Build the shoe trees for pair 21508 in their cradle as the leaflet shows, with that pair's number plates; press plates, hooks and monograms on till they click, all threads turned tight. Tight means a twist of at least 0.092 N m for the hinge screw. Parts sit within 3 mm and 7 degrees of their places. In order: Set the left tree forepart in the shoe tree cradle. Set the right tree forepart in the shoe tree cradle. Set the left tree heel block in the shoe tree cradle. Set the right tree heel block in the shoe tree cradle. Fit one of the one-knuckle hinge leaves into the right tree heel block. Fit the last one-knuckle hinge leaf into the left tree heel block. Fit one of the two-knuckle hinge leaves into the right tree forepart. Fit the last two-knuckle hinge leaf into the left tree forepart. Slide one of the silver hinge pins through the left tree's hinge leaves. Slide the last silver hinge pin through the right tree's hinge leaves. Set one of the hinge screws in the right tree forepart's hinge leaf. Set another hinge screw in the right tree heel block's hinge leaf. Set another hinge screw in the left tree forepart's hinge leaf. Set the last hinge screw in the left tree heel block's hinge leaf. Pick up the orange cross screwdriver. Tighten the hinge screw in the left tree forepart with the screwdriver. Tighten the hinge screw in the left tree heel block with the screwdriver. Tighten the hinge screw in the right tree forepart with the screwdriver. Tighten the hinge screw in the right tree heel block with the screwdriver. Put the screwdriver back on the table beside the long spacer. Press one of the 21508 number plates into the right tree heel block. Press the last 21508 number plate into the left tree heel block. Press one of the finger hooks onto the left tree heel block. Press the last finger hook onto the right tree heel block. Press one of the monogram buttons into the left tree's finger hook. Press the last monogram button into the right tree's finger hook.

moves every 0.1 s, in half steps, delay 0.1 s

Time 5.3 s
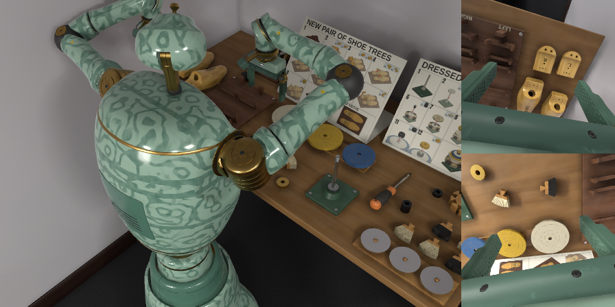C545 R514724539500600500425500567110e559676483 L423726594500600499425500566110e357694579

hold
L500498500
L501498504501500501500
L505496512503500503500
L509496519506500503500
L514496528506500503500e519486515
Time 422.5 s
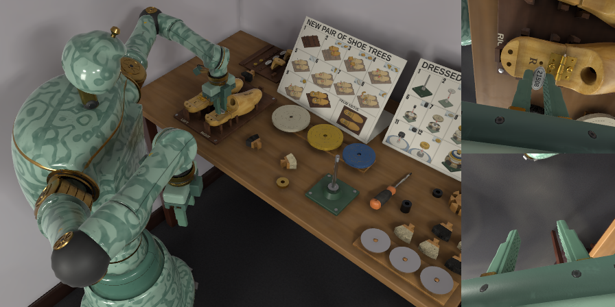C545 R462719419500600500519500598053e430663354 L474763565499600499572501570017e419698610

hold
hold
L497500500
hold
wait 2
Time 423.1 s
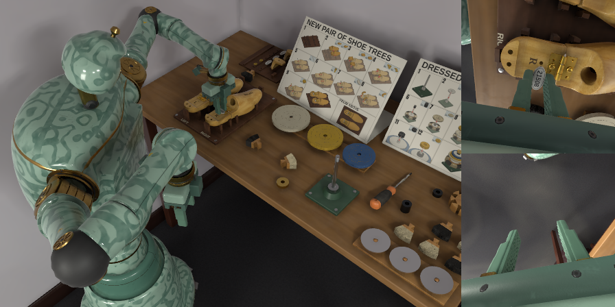C545 R462719419500600500519500598053e430663354 L474763565500600499572501570017e419698610

L499500501
L496504504
L493506507501500501500
L493506507
L494506508
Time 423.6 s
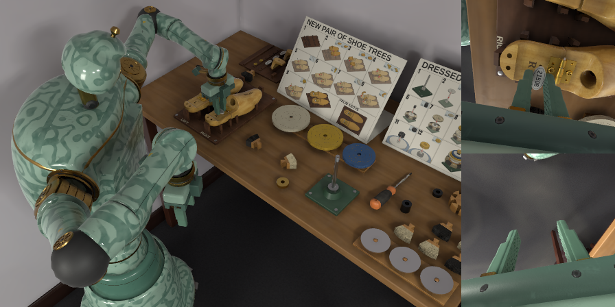C545 R462719419500600500519500598053e430663354 L473764566499600500572501570017e418698610

L494508508
L494506508
L496504504
hold
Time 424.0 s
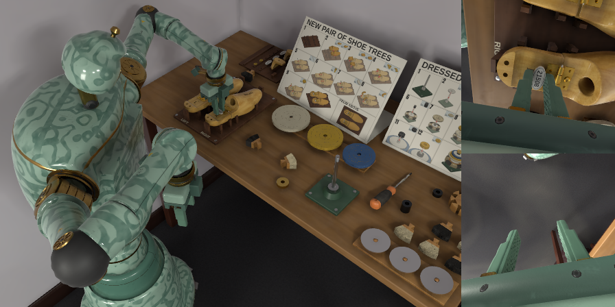C545 R462719419500600500519500598053e430663354 L472766567499600500572501570017e417697610

L499504501
L499508501
hold
hold
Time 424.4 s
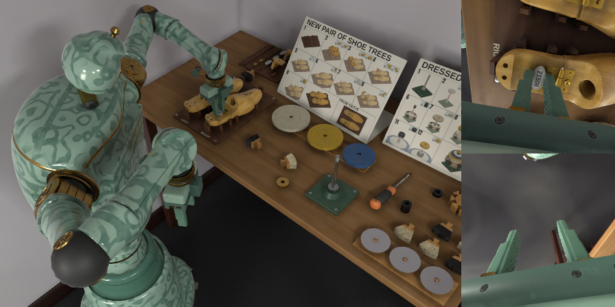C545 R462719419500600500519500598053e430663354 L472767568499600500572501570017e416697610

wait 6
L499498499
L499498499500500500510
hold
hold
hold
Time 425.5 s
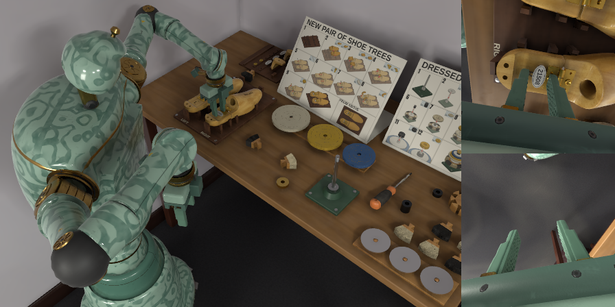C545 R462719419500600500519500598053e430663354 L472767567499600500572501570027e416697610

L500496500500500500473
L500488497
L500482494
L500486494
